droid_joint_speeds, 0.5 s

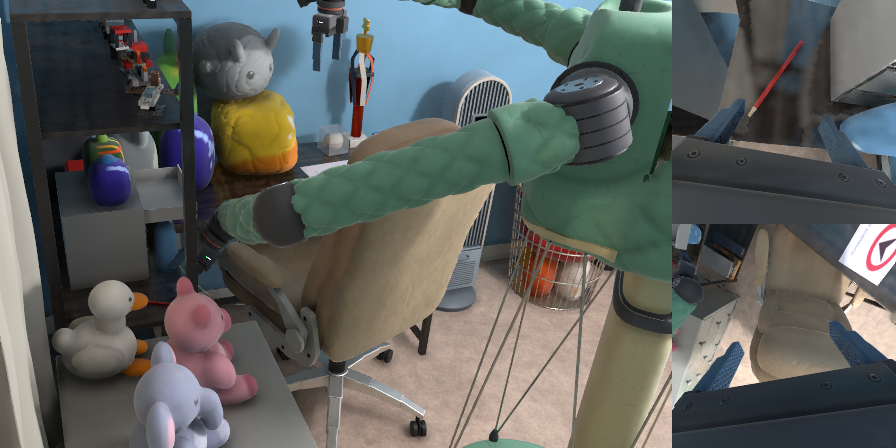R joints 92 46 -82 109 94 -98 63, 743 -181 538, 0 0 -100, 0 -100 0, 110. L joints 67 28 -103 74 30 -72 112, 937 229 57, 51 44 -74, 65 -76 0, 95. Torso joints 828. Camera 49 1486 1074, 31 -82 -49, -92 -39 7

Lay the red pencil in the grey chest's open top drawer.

[0.00, 0.00, 0.00, 0.00, 0.00, 0.00, 0.00, 0.00, -0.05, -0.04, 0.01, -0.15, -0.02, 0.10, -0.04, 0.14, 0.000]
